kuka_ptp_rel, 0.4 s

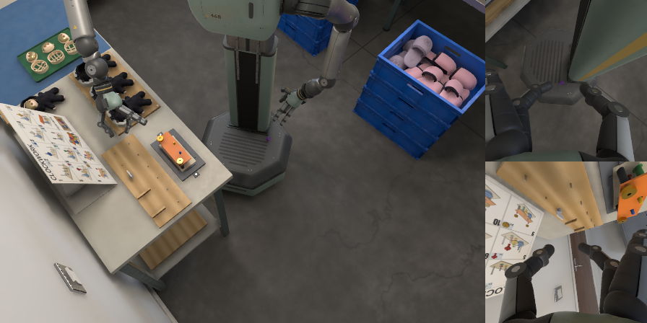R joints 65 95 -105 122 -8 -5 -16, 459 -366 977, 62 36 -70, -47 88 5, 38, tips 0 -28 145, 23 101 131, 0 27 147, -23 103 129. L joints -46 22 -10 74 -39 -4 35, -40 174 608, 2 -59 -81, -100 -2 -1, 43, tips 0 31 145, 23 -101 130, 0 -29 146, -23 -102 130. Torso joints 855. Base. Camera 1008 266 2175, -41 -12 -91, -24 97 -1

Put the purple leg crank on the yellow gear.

R: PTP_REL {A1 1.08, A2 1.58, A3 1.70, A4 1.59, A5 -2.71, A6 0.09, A7 1.08}
R: GRIP(38.1)
L: PTP_REL {A1 -0.37, A2 -0.11, A3 0.48, A4 0.52, A5 -0.28, A6 -0.32, A7 -0.07}
L: GRIP(43.7)
SET_torso({t1 -14.2})
